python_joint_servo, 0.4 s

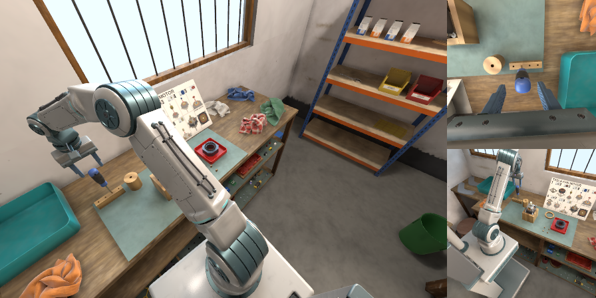R joints -7 43 25 76 -19 64 24, 624 222 228, 0 0 -100, -17 99 0, 58. Torso joints 589. Base. Camera -15 99 780, 53 -43 -73, -63 -77 0
arm.servo_j([-0.116, 0.759, 0.437, 1.331, -0.331, 1.125, 0.421])
arm.gripper.move(0.058)
torso.move(0.589)
base.move(0.000, 0.000, 0.000)

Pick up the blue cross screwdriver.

arm.servo_j([-0.145, 0.816, 0.394, 1.367, -0.350, 1.035, 0.487])
